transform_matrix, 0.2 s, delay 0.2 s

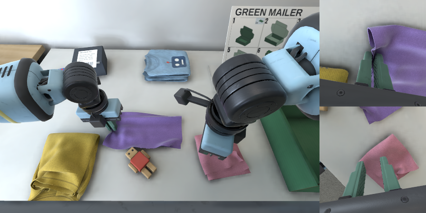R 352 -114 890, 4 0 -100, 94 -34 4, 26. L 450 159 794, 0 -9 -100, -1 -100 9, 6. Base. Head 0 54. Camera 201 0 1257, 58 0 -81, 0 -100 0
right matrix: 0.340 0.939 0.042 0.352 0.940 -0.340 0.004 -0.114 0.018 0.039 -0.999 0.890; gripper: 0.026
left matrix: 1.000 -0.006 0.004 0.450 -0.006 -0.996 -0.088 0.159 0.005 0.088 -0.996 0.794; gripper: 0.006
base: 0.000 0.000 0.000
head: 0.001 0.950

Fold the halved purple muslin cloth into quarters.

right matrix: 0.340 0.939 0.042 0.352 0.940 -0.341 0.004 -0.114 0.018 0.038 -0.999 0.890
left matrix: 1.000 -0.006 -0.005 0.449 -0.006 -0.997 -0.075 0.158 -0.004 0.075 -0.997 0.800; gripper: 0.007
